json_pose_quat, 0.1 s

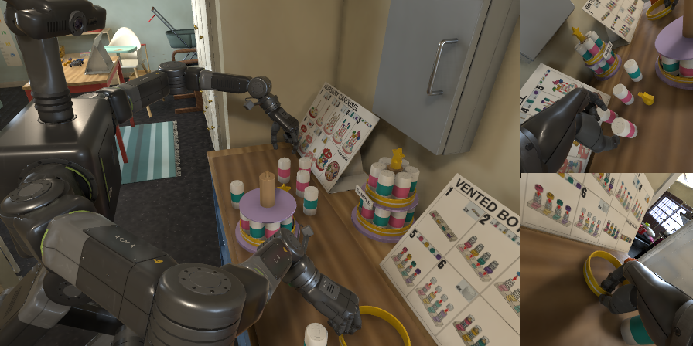R 534 -337 30, 13 -11 -98, 76 -63 17, 0, tips 15 40 124, 24 53 125, 7 53 125, -10 43 56, -22 41 51. L 594 249 148, 0 0 -100, -71 71 0, 36, tips 15 -12 125, 15 -81 125, 7 -44 75, -10 -40 66, -22 -39 59. Base. Camera 277 -700 675, 20 82 -53, 97 -24 -2
{"right": {"position": [0.534, -0.337, 0.030], "rotation": [0.079, 0.902, 0.422, 0.037], "gripper": 0.000, "thumb": [0.015, 0.040, 0.124], "index": [0.024, 0.053, 0.125], "middle": [0.007, 0.053, 0.125], "ring": [-0.010, 0.043, 0.056], "little": [-0.022, 0.041, 0.051]}, "left": {"position": [0.594, 0.249, 0.148], "rotation": [0.001, -0.383, 0.924, 0.001], "gripper": 0.036, "thumb": [0.015, -0.012, 0.125], "index": [0.015, -0.081, 0.125], "middle": [0.007, -0.044, 0.075], "ring": [-0.010, -0.040, 0.066], "little": [-0.022, -0.039, 0.059]}, "base": [0.000, 0.000, 0.000]}

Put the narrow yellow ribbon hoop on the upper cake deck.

{"right": {"position": [0.532, -0.334, 0.048], "rotation": [0.079, 0.901, 0.424, 0.037], "thumb": [0.018, 0.061, 0.114], "index": [0.021, 0.042, 0.121], "middle": [0.005, 0.043, 0.119], "ring": [-0.011, 0.044, 0.055], "little": [-0.021, 0.041, 0.051]}, "left": {"rotation": [0.001, -0.383, 0.924, 0.000], "index": [0.015, -0.082, 0.125]}}
